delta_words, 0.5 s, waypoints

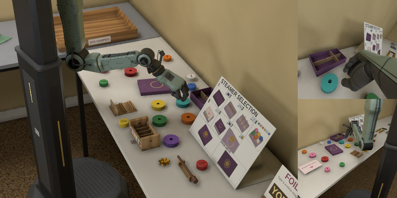R 145 1300 1984, 22 95 23, 80 -4 -60, 20, tips 20 37 149, 31 76 150, 8 76 150, -13 48 80. Base. Camera 1390, 0 55 83, 100 0 0

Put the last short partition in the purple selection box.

R left 183 down 4 near 18 tipnear 2 ccw 35 tipleft 2 close 1t500500500i500501500m500500500r500501500 B500500500
